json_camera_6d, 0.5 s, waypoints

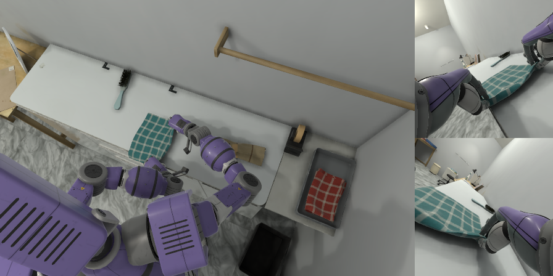R -153 -53 1258, -19 5 98, -77 -63 -11, 0, tips 15 41 122, 21 56 125, 4 57 124, -12 52 120. L -229 110 1201, -14 -2 99, 77 63 12, 0, tips 16 -41 122, 21 -56 125, 4 -56 125, -13 -56 121. Base. Camera 1965, -8 -36 -93
{"right": {"position": [-0.153, -0.053, 1.258], "rotation": [-0.616, 0.772, -0.155, -0.765, -0.634, -0.113], "gripper": 0.000, "thumb": [0.015, 0.041, 0.122], "index": [0.021, 0.056, 0.125], "middle": [0.004, 0.057, 0.124], "ring": [-0.012, 0.052, 0.120]}, "left": {"position": [-0.229, 0.110, 1.201], "rotation": [0.628, -0.775, 0.068, 0.767, 0.631, 0.119], "gripper": 0.000, "thumb": [0.016, -0.041, 0.122], "index": [0.021, -0.056, 0.125], "middle": [0.004, -0.056, 0.125], "ring": [-0.013, -0.056, 0.121]}, "base": [0.000, 0.000, 0.000]}

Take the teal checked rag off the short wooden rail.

{"right": {"position": [-0.146, -0.049, 1.260], "rotation": [-0.617, 0.771, -0.159, -0.763, -0.636, -0.121], "gripper": 0.000, "thumb": [0.016, 0.049, 0.119], "index": [0.021, 0.049, 0.123], "middle": [0.004, 0.054, 0.123], "ring": [-0.012, 0.052, 0.121]}, "left": {"position": [-0.222, 0.114, 1.202], "rotation": [0.629, -0.774, 0.071, 0.764, 0.632, 0.126], "gripper": 0.000, "thumb": [0.016, -0.049, 0.120], "index": [0.021, -0.050, 0.123], "middle": [0.004, -0.053, 0.124], "ring": [-0.013, -0.056, 0.121]}, "base": [0.000, 0.000, 0.001]}
